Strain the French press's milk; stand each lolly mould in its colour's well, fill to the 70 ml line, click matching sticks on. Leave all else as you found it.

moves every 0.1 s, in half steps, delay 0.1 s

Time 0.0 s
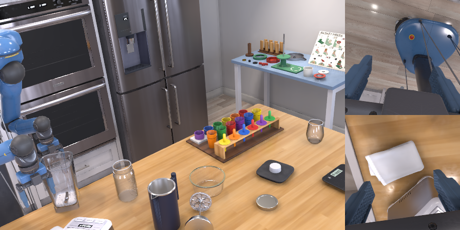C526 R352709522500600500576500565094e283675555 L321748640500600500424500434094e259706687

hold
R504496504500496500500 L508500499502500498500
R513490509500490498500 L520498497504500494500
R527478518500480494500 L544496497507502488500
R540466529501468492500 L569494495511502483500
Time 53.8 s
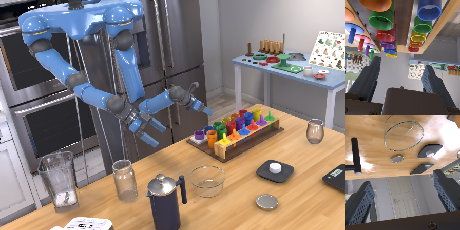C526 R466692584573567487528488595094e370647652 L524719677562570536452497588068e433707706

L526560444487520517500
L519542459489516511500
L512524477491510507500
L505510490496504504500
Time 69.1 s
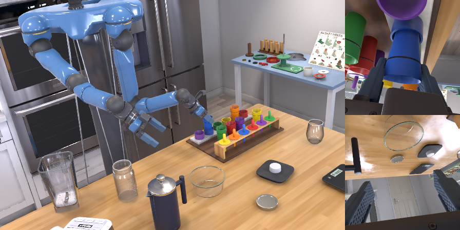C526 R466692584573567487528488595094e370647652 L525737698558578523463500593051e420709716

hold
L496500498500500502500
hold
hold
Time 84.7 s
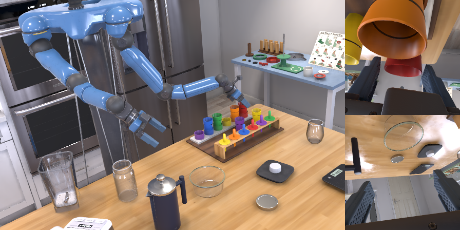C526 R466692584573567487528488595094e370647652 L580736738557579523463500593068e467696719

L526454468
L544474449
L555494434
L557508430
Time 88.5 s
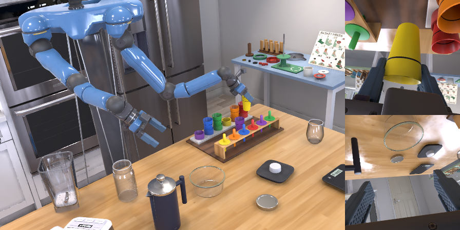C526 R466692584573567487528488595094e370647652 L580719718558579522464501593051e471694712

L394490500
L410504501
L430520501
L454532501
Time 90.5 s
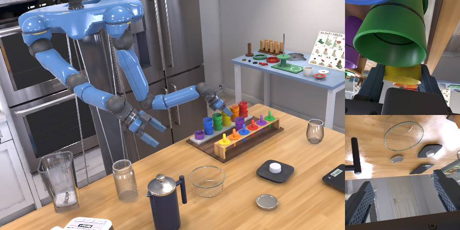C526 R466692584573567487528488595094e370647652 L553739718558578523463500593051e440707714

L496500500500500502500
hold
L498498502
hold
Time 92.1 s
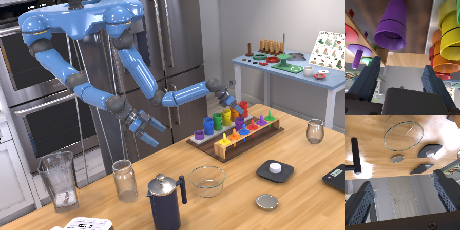C526 R466692584573567487528488595094e370647652 L567729701557579523463500593068e456701707

L511500485
hold
L498498502
hold
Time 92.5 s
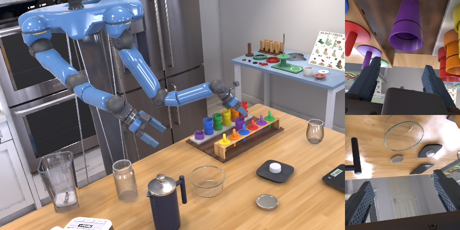C526 R465692584573567487528488595094e370647652 L569729698557579523463500593068e460699705

L500504500
L502516498
L500532498
L498550498
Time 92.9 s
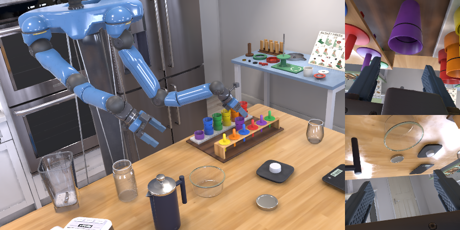C526 R466692584573567487528488595094e370647652 L569731698557579523463500593068e460699705

L498558500
L500546500
L500528500
L500512500
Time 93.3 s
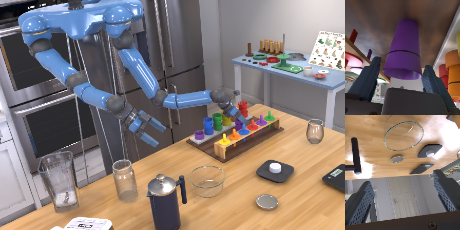C526 R466692584573567487528488595094e370647652 L569742698557579523463500593068e459700705

hold
hold
L500498500500500500476
hold
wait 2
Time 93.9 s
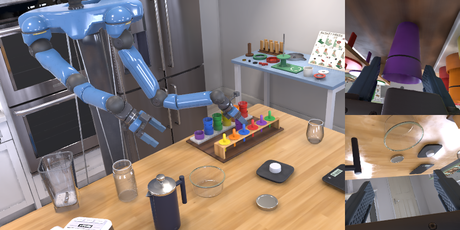C526 R466692584573567487528488595094e370647652 L569743697557579523463500593061e459700705

hold
hold
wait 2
L500488502500500500490
L498476502
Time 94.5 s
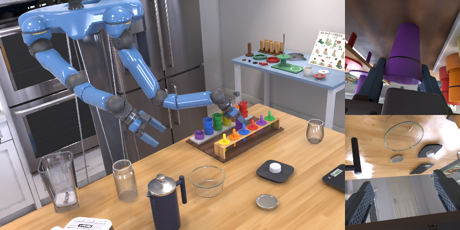C526 R466692584573567487528488595094e370647652 L569743697557579523463500593052e459700705

L498458500
L494444500
L480436497
L462436495
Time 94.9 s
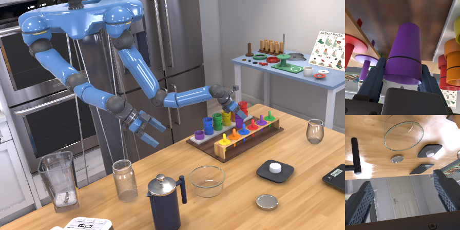C526 R466692584573567487528488595094e370647652 L568733697557579523463500593052e459700705

L438444491
L417456486
L403464483
L393470482
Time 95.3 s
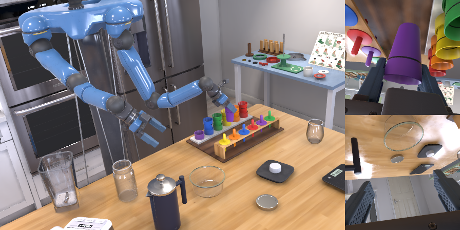C526 R466692584573567487528488595094e370647652 L553721695557579522463500593052e451703706

L389474482
L391474482
L395478482
L401486483
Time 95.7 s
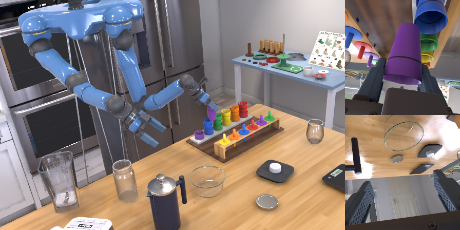C526 R466692584573567487528488595094e370647652 L529715691558579522463500593052e435707709

L419506486
L442526492
L466544495
L484550497
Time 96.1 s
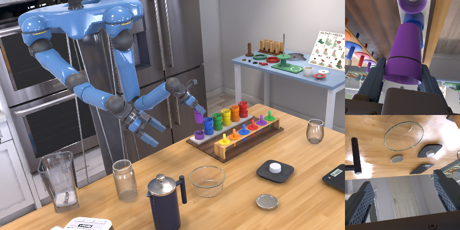C526 R465692584573567487528488595094e370647652 L513718688557579523463500593052e423709715

L496542498
L498528500500502500500
hold
L500502502
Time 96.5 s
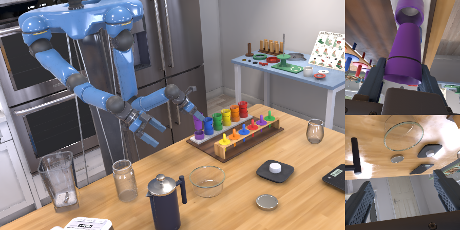C526 R466692584573567487528488595094e370647652 L512726688557579522464500593052e418709718

hold
hold
L498508498
L498520498
L498536498
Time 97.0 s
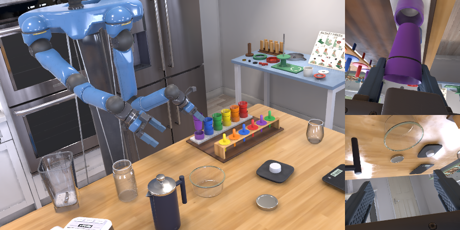C526 R466692584573567487528488595094e370647652 L512727688557579522464500593052e418709718

L496546498500498500500
L498544500
L498538500
L498526500
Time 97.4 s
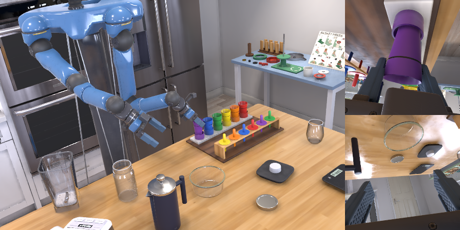C526 R466692584573567487528488595094e370647652 L512736688557579523463500593052e416708720

L498514500500500502516
hold
hold
hold
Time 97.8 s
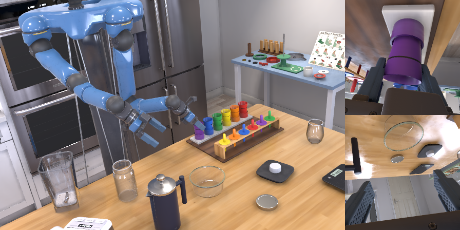C526 R466692584573567487528488595094e370647652 L512740688557579523463500593059e415708721

hold
hold
R500488502504502498500 L500492500
R498474502508504497500 L500480500
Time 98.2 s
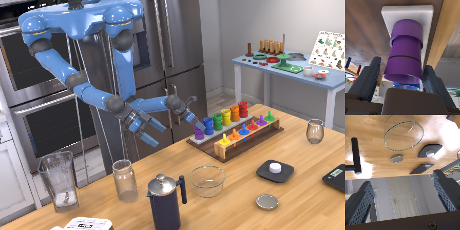C526 R466691584573567487528488595094e370647652 L512739688557579523463500593068e415708720

R494454504514506495500 L500466496498500500500
R490436505521510493500 L501456490496498500500
R482416503529516490500 L506450470488494499500
R470404502537520489500 L512448449480488501500
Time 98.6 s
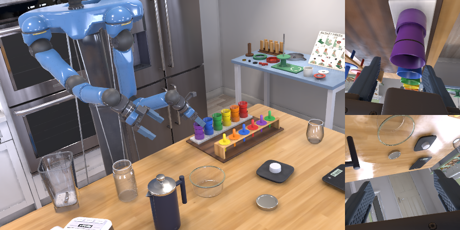C526 R464680585575565490534474590094e369649652 L512731686557579521462503592068e417708719

R452402500543524487500 L518460423472480502500
R436406497549528486500 L519474401464474503474
R416426496553532486500 L521488383455468507500
R400444499555532486500 L518498371451464508500
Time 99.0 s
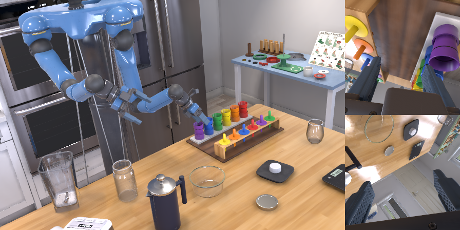C526 R452659585581559495546443568094e363652649 L516724667553584511447523581068e428708710

R386468502557532486500 L512506367451462512500
R379488503557534488500 L508510366451460516500
R375508507555532488500 L502514366451458518500
R377522511555532490500 L496516365450456520500
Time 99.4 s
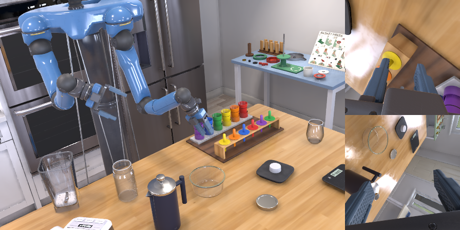C526 R427653585585552497551418524094e349664647 L518725637543590493423540549042e441704696

R377534515553532490500 L488516367452454523500
R378540517551530490500 L480516368454454525500
R380546517549530492500 L467514371456454525500
R382550519547532493500 L457508374458454523500
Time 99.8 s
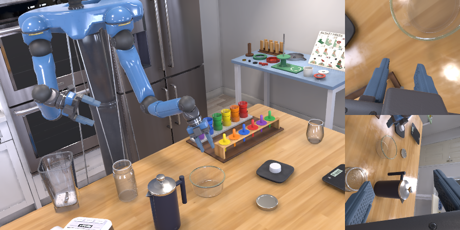C526 R400661589588547495545413478094e333679653 L515729608532591475406534504042e448699684

R384554522545532491500 L443502381462456521500
R384556524543534491500 L430498391466458520500
R384558526543534491500 L419492402471462516500
R386560526541536491500 L410484413473466510500
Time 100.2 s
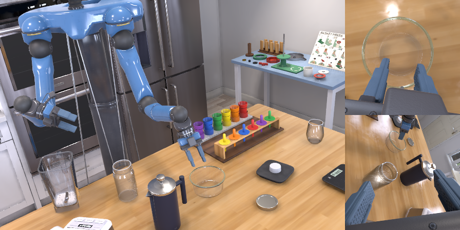C526 R374673594589544487529425441094e319692665 L501729582529588461407515465042e446695674

R388562526539538493500 L403476427477470506500
R388564526539540493500 L404470439482474505500
R390566528537542493500 L417468452484480503500
R390568528535544493500 L432472465488484501500
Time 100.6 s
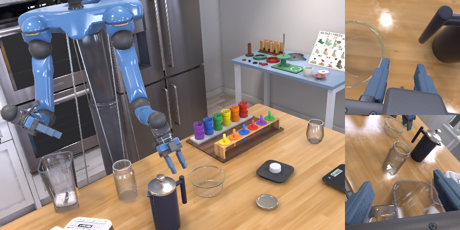C526 R349686600586544474503445417094e309701681 L480724567534582455417504444042e438693668

R392570528533548492500 L453480479492490501500
R393570530531548492500 L473488488494494500500
R397568531529546494500 L488494495
R404564527527546494500 L496498498
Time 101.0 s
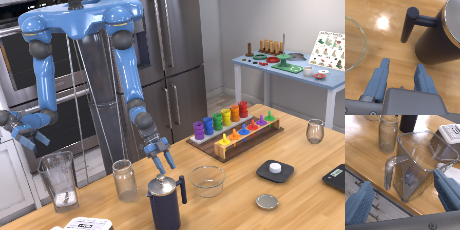C526 R325701607577547456469467411094e307706698 L471720562537580453421500438042e433693666

R422552524522540496500
R438542520518530497500
R455532513512522499500
R471520508506514498500
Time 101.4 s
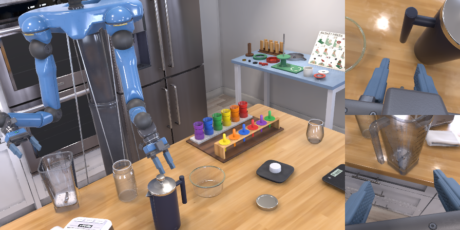C526 R309712612565552445445482418094e309708709 L471720562537580453421500438042e432693665

R488510505504508500500
hold
R500500500500500500500
hold
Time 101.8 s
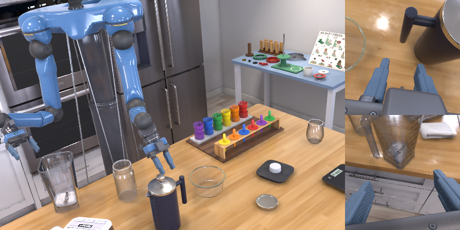C526 R307714613563553443441484421094e310708711 L471720562537580453421500438042e432693665

hold
L504502494494500496500
L511506485485498489500
L520510473473496480500
L527512466466496471500
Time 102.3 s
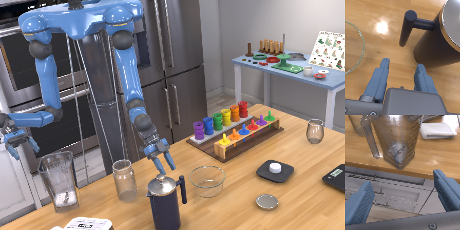C526 R307714613563553443441484421094e310708711 L472721560541576449422500438042e432694667

L529514462466496471500
L529514462470498476500
L529518464481500485500
L529522464491500491500
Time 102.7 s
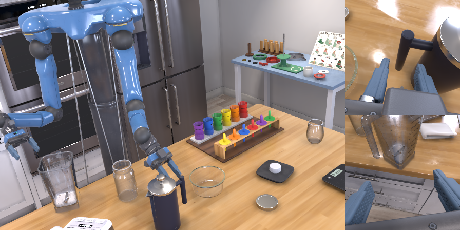C526 R307714613563553443441484421094e310708711 L478724552555552435423500436042e430695669

L531522464
L531522466
L526516470
L522512478
